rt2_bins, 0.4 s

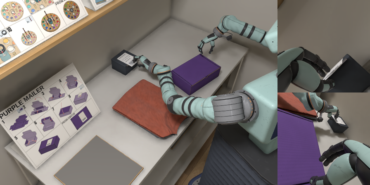R 573 -142 131, -12 7 -99, 54 84 0, 34, tips 13 16 104, 18 63 105, 4 62 105. L 742 221 79, 70 28 -66, -61 -24 -76, 16, tips 12 -25 104, 18 -53 105, 3 -54 105. Base. Camera -343 845 1140, 60 -35 -72, -51 -86 0

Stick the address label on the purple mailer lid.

0 128 128 128 128 128 128 148 128 128 128 128 128 128 128 128 128 136 131 127 128 128 128 204 128 128 128 128 128 128 128 128 128 128 128 128
